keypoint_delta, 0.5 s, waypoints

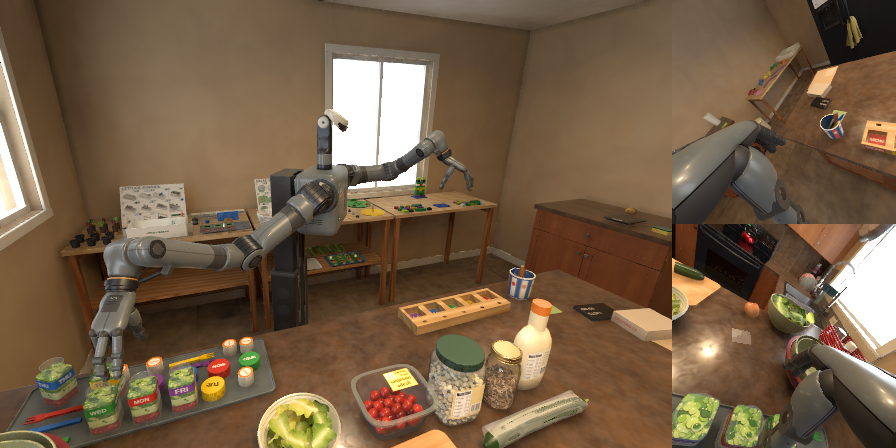R -457 505 589, 2 100 0, 5 0 -100, 96, tips 17 -13 122, 29 106 123, 6 107 125, -13 40 67. L 528 292 1397, 0 100 0, -98 0 19, 96, tips 17 13 122, 29 -106 123, 6 -107 125, -18 -107 121. Base. Camera 701, 0 32 95, 100 -1 0

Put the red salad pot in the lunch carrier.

R502559500500501475497500526t500517502i498482501m500483500r500500501 L500500500 B500500500
